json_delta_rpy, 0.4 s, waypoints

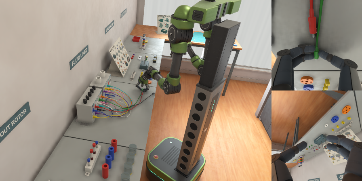R 398 -339 1087, 47 6 -88, 17 97 16, 47, tips 0 -33 130, 12 32 131, -12 31 130. L 443 62 852, 7 -10 -99, 89 45 2, 8, tips 0 13 130, 12 -12 131, -12 -13 131. Base. Camera -547 1418 1895, 52 -67 -53, -76 -65 7

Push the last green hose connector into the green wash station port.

{"right": {"position": {"x": 0.0, "y": 0.5, "z": 0.1}, "grip": 0.38, "thumb": {"thumb_x": 0.0, "thumb_y": -0.7, "thumb_z": -0.2}, "index": {"index_x": 0.0, "index_y": 0.1, "index_z": -0.1}, "middle": {"middle_x": 0.0, "middle_y": 0.1, "middle_z": -0.1}}, "left": {"position": {"x": -0.7, "y": -0.3, "z": -0.9}, "rotation": {"roll": 0.0, "pitch": 0.4, "yaw": -0.4}, "grip": 0.00, "thumb": {"thumb_x": 0.0, "thumb_y": -23.3, "thumb_z": -19.9}, "index": {"index_x": 0.0, "index_y": 18.6, "index_z": -12.2}, "middle": {"middle_x": 0.0, "middle_y": 19.2, "middle_z": -11.9}}, "base": {"forward": -0.3, "left": -0.2, "turn_left": 0.0}}
